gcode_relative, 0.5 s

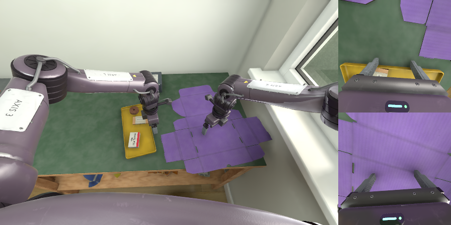R 525 -179 15, 0 0 -100, 64 -77 0, 110. L 512 128 18, 0 0 -100, -94 -35 0, 90. Base. Head 6 54. Camera 127 7 672, 58 6 -81, 10 -100 0

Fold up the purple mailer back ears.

T1 G91 G1 X-2.8 Y36.2 Z-0.4 A0.0 B0.0 C-4.2 S110.0
T2 G91 G1 X-11.0 Y48.8 Z0.1
